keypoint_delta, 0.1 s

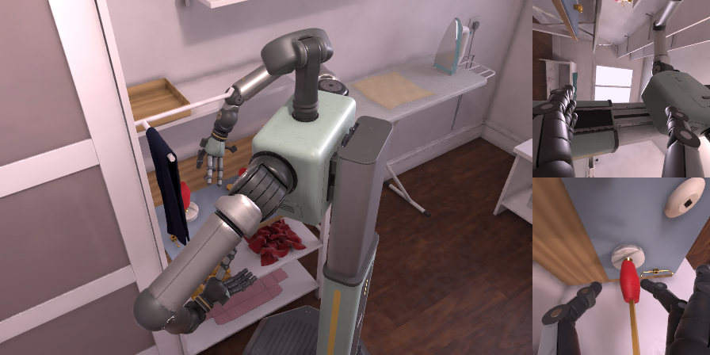R -261 1091 1375, -45 87 -22, 47 2 -88, 55, tips 0 -38 145, 23 100 131, 0 36 146, -23 101 130. L -101 1138 953, 69 -30 66, -28 -95 -14, 126, tips 0 76 145, 23 -74 147, 0 -74 147, -23 -74 147. Base. Camera 2004, -1 63 77, 100 2 0

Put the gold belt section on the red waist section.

R523501502524509549483508525t500500500i500502498m500501500r500500500 L500501500500499500500499500t500500500 B500500500
